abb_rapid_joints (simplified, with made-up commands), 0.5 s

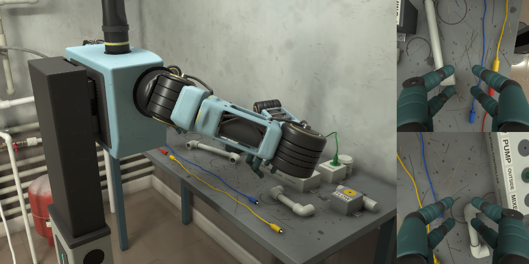R joints 61 59 -78 121 -115 69 -105, 437 -151 951, 22 23 -95, 96 -22 17, 25, tips 19 -21 131, 19 20 131, -19 20 131, -19 -20 131. L joints 82 76 -99 111 -83 63 -143, 423 278 950, 3 -32 -95, -99 -12 1, 25, tips 19 21 131, 19 -20 131, -19 -20 131, -19 20 131. Torso joints 775. Base. Camera -327 -917 1511, 52 77 -38, 82 -57 -2
T_ROB_R: MoveAbsJ [61.1,58.6,-78.0,121.4,-114.7,68.9,-105.3], v10, fine, tool0;
T_ROB_R: g_MoveTo 24.6;
T_ROB_R: Set_thumb [18.9,-20.6,131.1];
T_ROB_R: Set_index [18.6,20.2,131.0];
T_ROB_R: Set_middle [-18.6,20.1,130.9];
T_ROB_R: Set_ring [-18.6,-20.1,131.1];
T_ROB_L: MoveAbsJ [81.7,76.4,-99.3,110.9,-82.8,62.6,-142.8], v10, fine, tool0;
T_ROB_L: g_MoveTo 24.5;
T_ROB_L: Set_thumb [19.0,20.6,131.3];
T_ROB_L: Set_index [18.6,-20.1,131.1];
T_ROB_L: Set_middle [-18.6,-20.2,131.0];
T_ROB_L: Set_ring [-18.6,19.8,131.2];
Set_torso [774.7];
Set_base [0.0,0.0,0.0];

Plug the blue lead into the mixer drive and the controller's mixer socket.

T_ROB_R: MoveAbsJ [63.5,45.9,-84.5,116.4,-113.0,85.0,-108.8], v150, fine, tool0;
T_ROB_R: g_MoveTo 24.7;
T_ROB_R: Set_thumb [18.9,-21.0,131.0];
T_ROB_R: Set_index [18.6,20.3,130.8];
T_ROB_R: Set_middle [-18.6,20.6,130.8];
T_ROB_R: Set_ring [-18.6,-20.8,130.9];
T_ROB_L: MoveAbsJ [80.6,81.5,-102.9,113.7,-99.5,70.7,-144.4], v200, fine, tool0;
T_ROB_L: g_MoveTo 24.9;
T_ROB_L: Set_thumb [19.1,21.5,131.8];
T_ROB_L: Set_index [18.6,-20.5,131.0];
T_ROB_L: Set_middle [-18.6,-20.8,130.8];
T_ROB_L: Set_ring [-18.6,20.6,131.0];
